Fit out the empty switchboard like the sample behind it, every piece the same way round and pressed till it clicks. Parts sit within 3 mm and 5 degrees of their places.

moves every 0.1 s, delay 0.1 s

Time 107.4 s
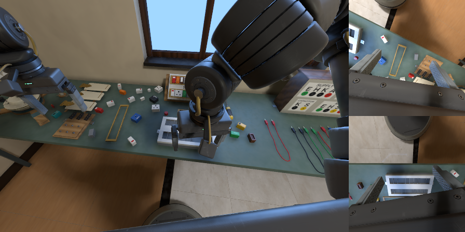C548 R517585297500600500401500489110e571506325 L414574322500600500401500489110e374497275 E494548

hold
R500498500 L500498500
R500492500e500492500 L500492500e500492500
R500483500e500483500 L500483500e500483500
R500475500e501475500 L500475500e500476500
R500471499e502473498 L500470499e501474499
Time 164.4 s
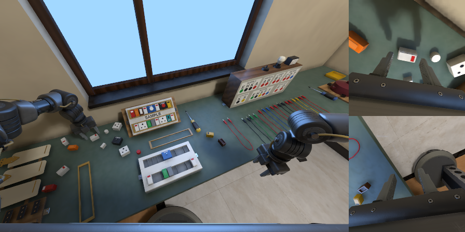C548 R597650304500600500511500401050e647553285 L374669360500600500579500561060e375569307 E500548

L500508500500499500479
hold
L500501500
hold
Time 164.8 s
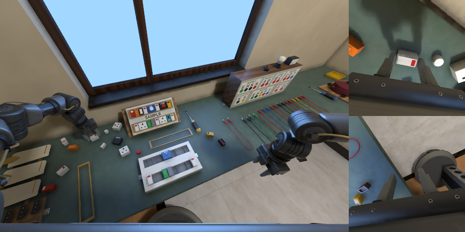C548 R597650304500600500511500401050e647553285 L374673360500600500579500562044e376572308 E500548

L501499500
L503493499
L508485498500498500500
L521473495500494500500
L536464491500489500500
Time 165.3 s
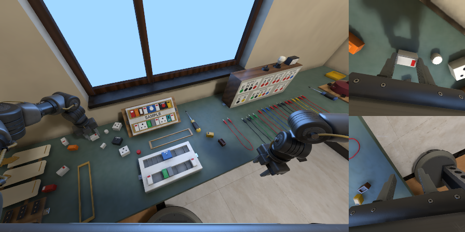C548 R597650304500600500511500401050e647553284 L376669360500600500578500563043e374569306 E500548

L555460487500484500500e491479496
L567464483499480500500e500484503
L576476482499478500500e511490511
L579489482499477500500e520495517
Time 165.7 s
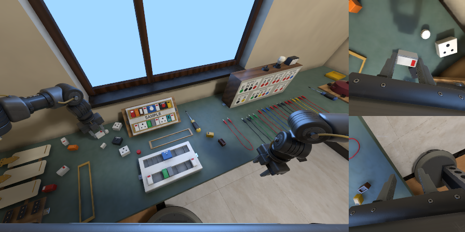C548 R597649304500600500511500401050e647553285 L394657356500600500565500576043e371563306 E500548

L579498482499477499500e529494524
L579501481499477499500e537498528
L579500481500476500500e544496530
L580500480500476500500e550498530
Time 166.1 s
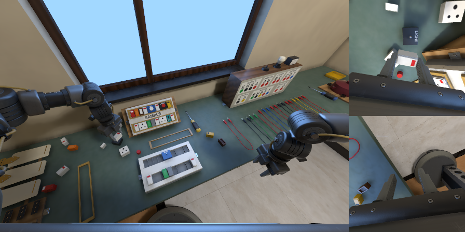C548 R597650304500600500511500401050e647553285 L424654349500600500539500592043e381561314 E500548

L579499481500477500500e556495529
L579499481500477499500e562497527
L578500481499476499500e565499523
L577500481499476499500e570498519
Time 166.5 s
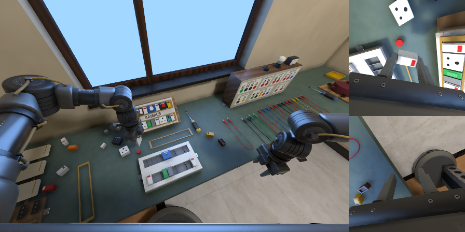C548 R597650304500600500511500401050e647553285 L458654341500600500505500600043e409560327 E500548

L577500482500477500500e572499514
L574500482500478500500e572499509
L563503484500481500500e561500503
L550506488500485499500e550502500
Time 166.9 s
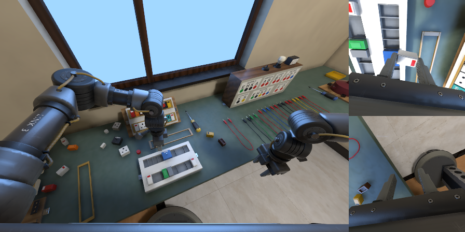C548 R597649304500600500511500401050e647552284 L487653334500600500475500597043e436558331 E500548

L531507493500490499500e530505498
L515507496
L505503499500498500500
hold
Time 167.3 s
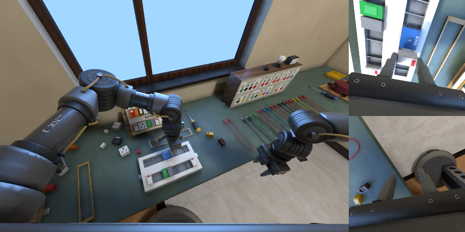C548 R597650304500600500511500401050e647553285 L499656331500600500464500593043e444561330 E500548

hold
hold
L500507500500500500490
L501514501
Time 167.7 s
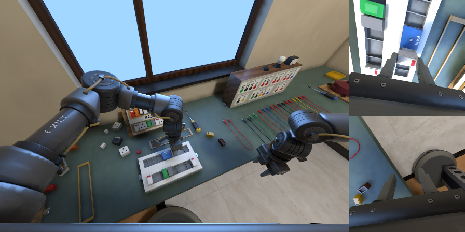C548 R597650304500600500511500401050e647553285 L499657331500600500463500593043e445562330 E500548

L501517500
L500514500
L500513500
L500513500
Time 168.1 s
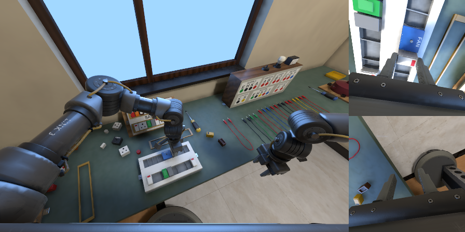C548 R597649304500600500511500401050e647553284 L499662331500600500463500593043e446565330 E500548

L500514500
L500515500
L500513500
L500514500
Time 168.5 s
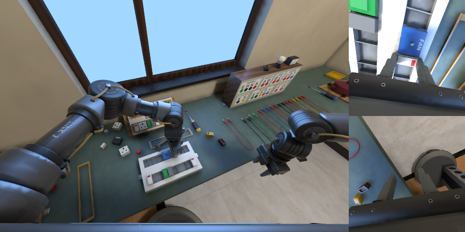C548 R597649304500600500511500401050e647553285 L499666332500600500463500593043e446568330 E500548

L500515500500500500500
hold
hold
hold
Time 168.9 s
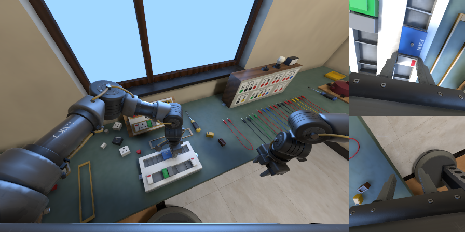C548 R597650305500600501511501401050e647553286 L500666332500600501463499593043e446569330 E500548

L500507500
L500501500499500500510
L500500500499500500507
hold
hold
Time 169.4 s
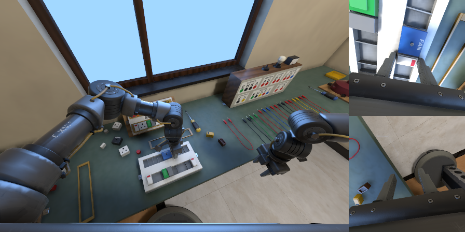C548 R597649304500600500511500401050e647553284 L499666331500600500463500593053e446568329 E500548

L500497499
L500494500
L499490500
L497484500
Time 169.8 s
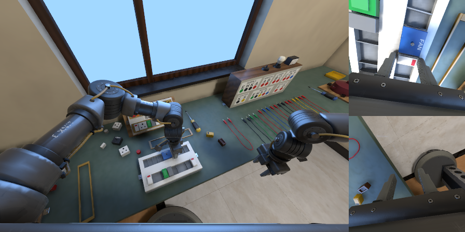C548 R597649304500600500511500401050e647553285 L499665331500600500463500593050e446568330 E500548

L492480500500501500510
L479484501500504500500e479485503
L464492502500506500500e467486503
L447499504500509500500
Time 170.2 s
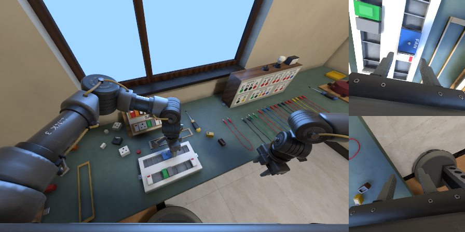C548 R597650304500600500511500401050e647553285 L496659331500600500465500594060e441563331 E500548

L435501506500511500500
L428500508500513500500
L426500510500513500500
L426500514500513500500e435490484
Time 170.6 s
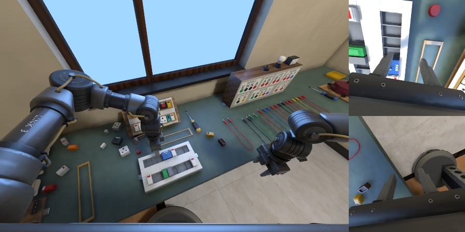C548 R597649304500600500511500401050e647553284 L473659333500600500478500598060e420560330 E500548

L426500518500513500500e440488481
L429500521500513500500e448489480
L430500525500513500500e454491479
L431501528500513500500e461493480
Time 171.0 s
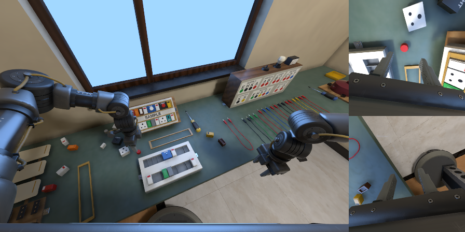C548 R597649304500600500511500401050e647553284 L445659340500600500496500600060e397556323 E500548

L435503529500513500500e471495484
L445509526501511501500
L457515521501509501500
L473516513
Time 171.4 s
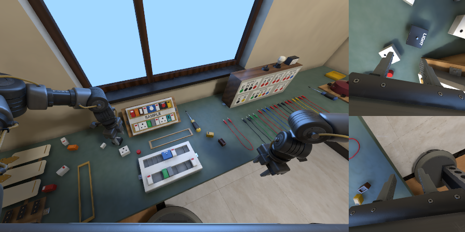C548 R597649304500600500511500401050e648553285 L420660351501600500513500599060e384554316 E500548

L486512508500503500500
L495506503
hold
hold
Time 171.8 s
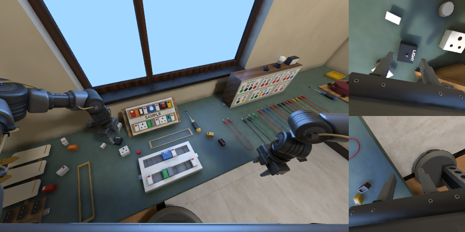C548 R597650304500600500511500401050e647553284 L412665354500600500518500598060e383557315 E500548

hold
hold
L500506500
L500512500
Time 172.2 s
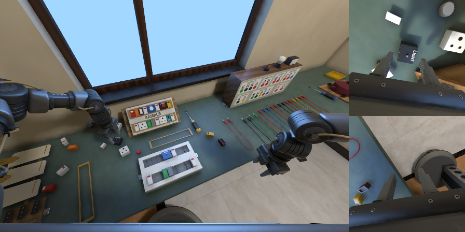C548 R597650304500600500511500401050e647553285 L412665354500600500518500598060e383557315 E500548

L501518500
L501518501
L500514500e502514500
L500508500500501500479e499511498
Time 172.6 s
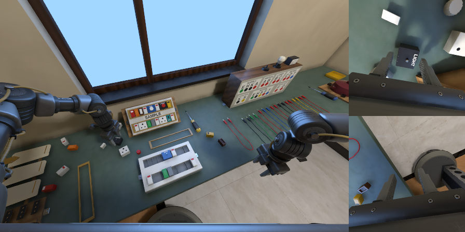C548 R597650304500600500511500401050e647553285 L412672354500600500518500598060e385561316 E500548

hold
hold
hold
hold
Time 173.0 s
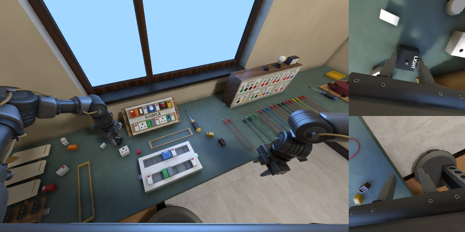C548 R597649304500600500511500401050e647553285 L412673354500600500519500598043e385564316 E500548

L500500500
L500499500
L503494499500499500500
L508486497500498500500
L521473491500496500500
L535463485500494500500
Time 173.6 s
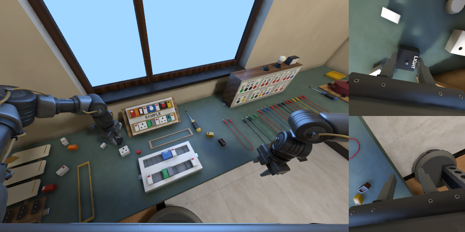C548 R597649304500600500511500401050e647553284 L414671354500600500518500598043e384563316 E500548

L553459479500491500500
L566463475500489500500e524483516
L574476474499487500500e540491523
L578489475499487500500e549500524
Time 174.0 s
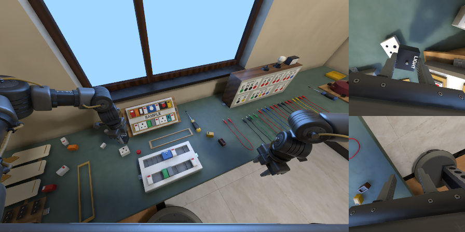C548 R597649304500600500511500401050e648553285 L432656347500600501507499600043e388555318 E500548

L580497478499487500500e560507525
L580500481500487500500e565509522
L581500486500486500500e570509518
L581500490500486499500e572508513
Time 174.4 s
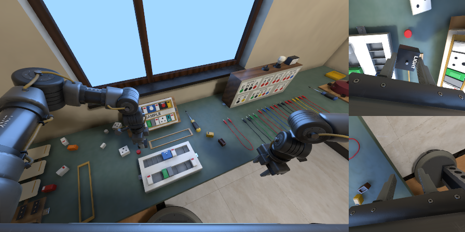C548 R597649304500600500511500401050e647553284 L462653338500600500489500599043e409557327 E500548

L580500493500487499500
L578500495500488499500
L566503497500489500500
L553506499500491500500
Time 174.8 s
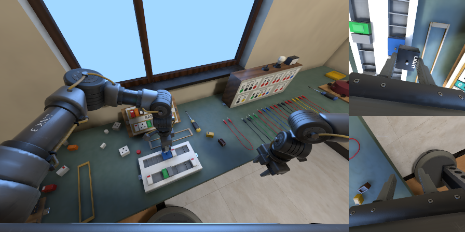C548 R597650304500600500511500401050e647553285 L493654335500600500472500596043e437560331 E500548

L532508500500494500500
L517506500
L505504500
hold
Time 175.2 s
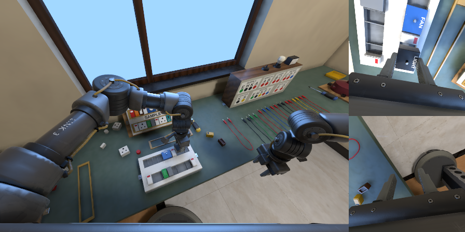C548 R597650304500600500511500401050e647553285 L508656335500600499463500593043e453564329 E500548

hold
hold
hold
hold
hold
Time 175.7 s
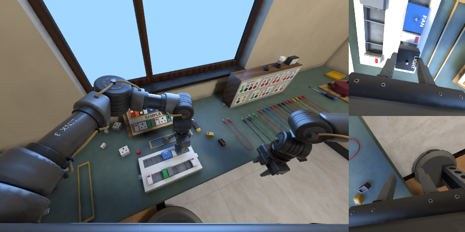C548 R597650304500600500511500401050e647553285 L508657335500600500463500593043e453564329 E500548

L499500500
L499500500
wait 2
L500507500500500501490
L500514500499500502500
L500517499
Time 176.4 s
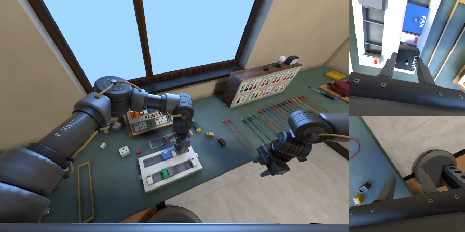C548 R597649304500600500511500401050e647553285 L508658335499600499463500593043e453565329 E500548

L500515500500500501500
L500513500
L500513500
L499514500
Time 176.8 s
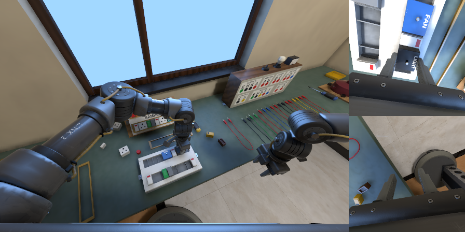C548 R597650304500600500511500401050e647553285 L508664335498600499463500593043e456569328 E500548

L499515500
L499513500
L499515500
L499515500
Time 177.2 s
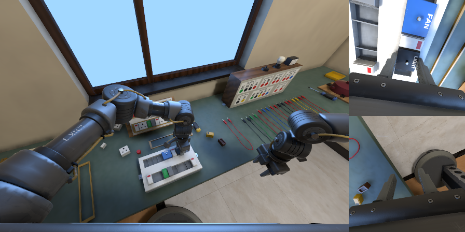C548 R597650305500600501511501401050e647553286 L509667336499600500463500593043e456571328 E500548

hold
hold
hold
L499507500e502501499
L499501500499500501510e501497500
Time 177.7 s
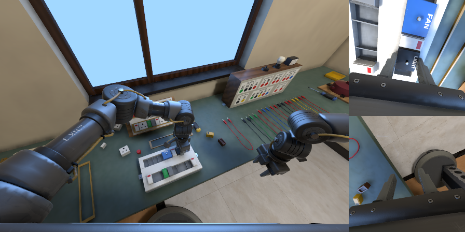C548 R597650305500600501511501401050e647553286 L509667336498600500463500593043e456571328 E500548

L499500500499500501507e501497500
L499499500e502498500
hold
L500498499
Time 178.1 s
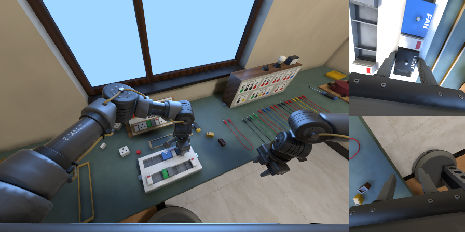C548 R597650304500600500511500401050e647553284 L508667335498600499463500593050e456570327 E500548

L500495500
L500490500
L500484500
L498482499
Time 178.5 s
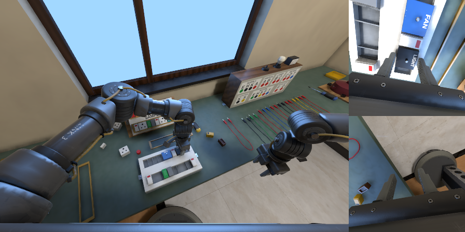C548 R597650304500600500511500401050e647553284 L508664335498600499463500593050e456569327 E500548

L490486499501498499500
L479494498501495498500
L461499496502490496500
L445501495502486495510e432501505
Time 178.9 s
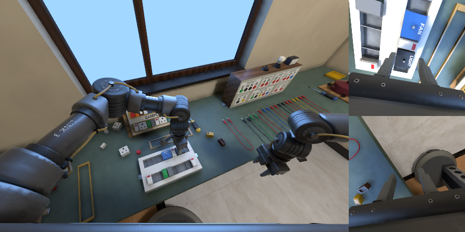C548 R597650304500600500511500401050e647553285 L503660334499600500459500591050e450566329 E500548

L430501496503483493500
L423500498504481493500
L420499502505481493500
L421500508505481494500
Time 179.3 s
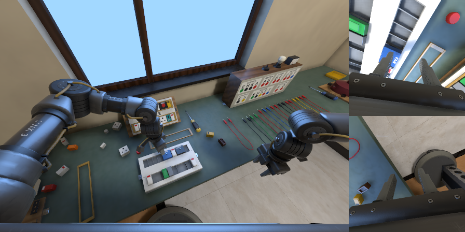C548 R597649304500600500511500401050e648553284 L473659333508599507437500578060e411567327 E500548

L421500517506480494500e416497466
L424500525506480494500
L426499534507480495500
L429500541507480495500
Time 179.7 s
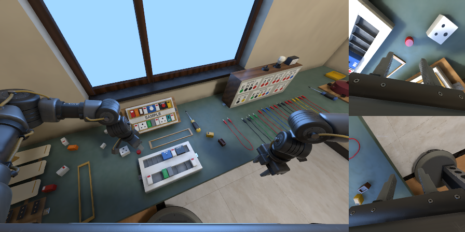C548 R597650304500600500511500401050e647553284 L447659340513598516421500561060e387567317 E500548

L433499549507480496500
L437500554507480496500e475498478
L442500558508481497500e487498488
L447501558508482498500
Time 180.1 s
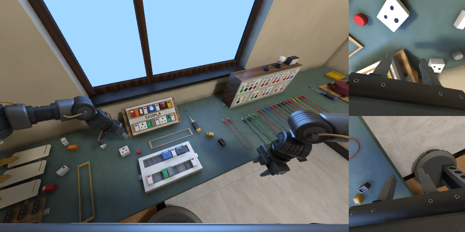C548 R597650304500600500511500401050e648553285 L421660359512595529407501538060e371566304 E500548

L456508552507484499500
L466514542506487499500
L480516527504492499500
L490511514503496500500
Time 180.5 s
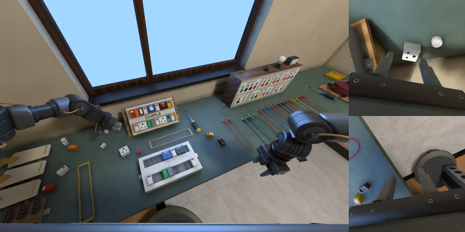C548 R597650304500600500511500401050e647553284 L404663378507592539402500518060e371569304 E500548

L498506505
hold
hold
hold
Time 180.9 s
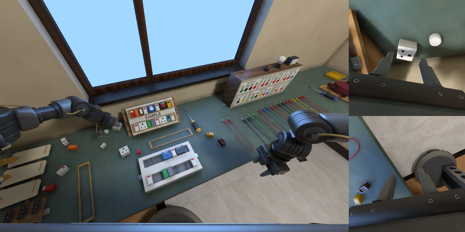C548 R597650304500600500511500401050e647553285 L402665380506591540401500516060e372571304 E500548

hold
hold
L501500500
L502500500
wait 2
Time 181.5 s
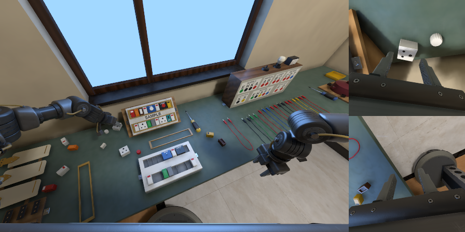C548 R597650304500600500511500401050e647553285 L403665380506591540401500516060e372572305 E500548

hold
L500506502
L501511504500499500500
L501516506
L501515507
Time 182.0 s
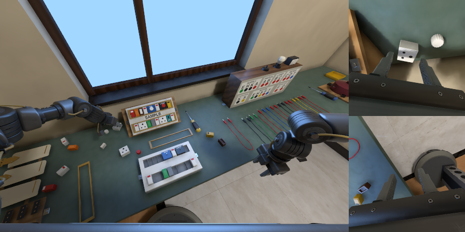C548 R597650304500600500511500401050e647553285 L403667381506591540401500516060e373573305 E500548

L501512506
L500507503500500500479
hold
L500501500
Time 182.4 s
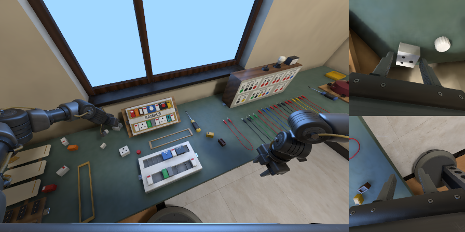C548 R597650304500600500511500401050e647553284 L403672383506591540401500516060e377576307 E500548

hold
hold
hold
L501499500
L502494497
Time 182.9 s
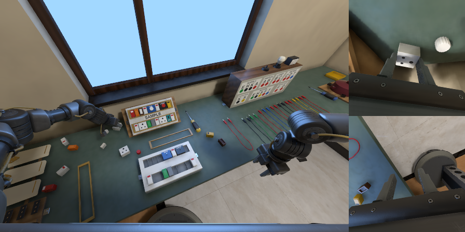C548 R597650304500600500511500401050e647553285 L403672383506591540401500516043e377576307 E500548

L504486493500502500500e492488497
L511473481500505500500e482479490
L519463468500508500500e476474485
L530459453500512500500
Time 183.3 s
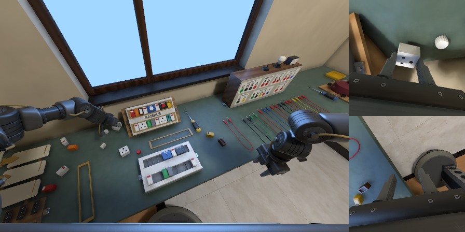C548 R597650304500600500511500401050e647553284 L406665378508591540402500520043e374572305 E500548

L537464442500515499500
L544476436500517499500
L547489435499518500500e490495490
L552497438499518500500e500501500
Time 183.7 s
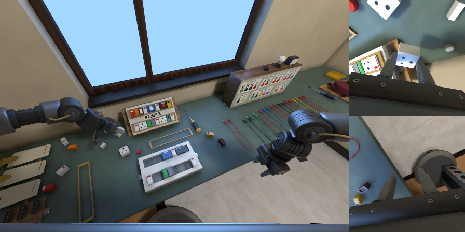C548 R597649304500600500511500401050e647553285 L421653357516591538408500538043e364565298 E500548

L556500441499518500500e509504510
L561501445499518500500e520509520
L564501450500518500500e530510529
L568500456500518500500
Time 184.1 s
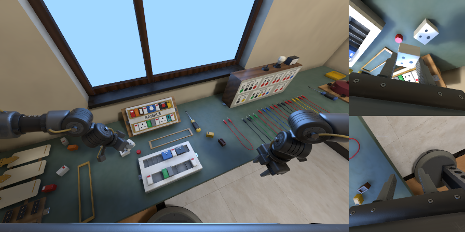C548 R597649304500600500511500401050e647553285 L443653335524591533419500559043e367566300 E500548

L571500462500518500500
L575500468499518500500
L576500474499518500500e575506542
L577500479500517500500e579505536
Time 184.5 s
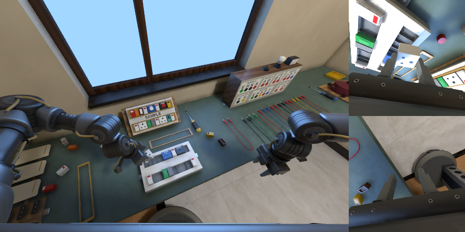C548 R597650304500600500511500401050e647553285 L470653320531591526436500577043e387571316 E500548

L576499482500517500500e580504527
L572499485500516499500e571504518
L565500488500515499500e562503511
L549503492500511499500
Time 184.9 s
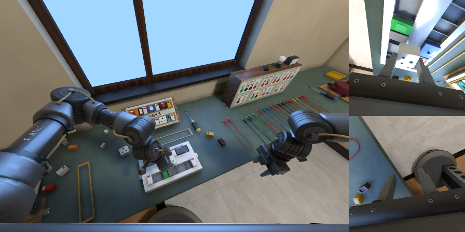C548 R597650304500600500511500401050e647553285 L499653314536591519454500589043e417573327 E500548

L533506495500507500500
L516507498500504500500
L506506499
hold
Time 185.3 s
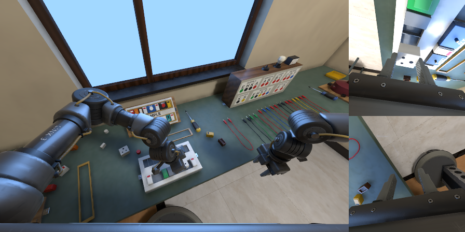C548 R597649304500600500511500401050e647553285 L511655312538591515463500593043e431575329 E500548

L499501500
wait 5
L499500500
hold
hold
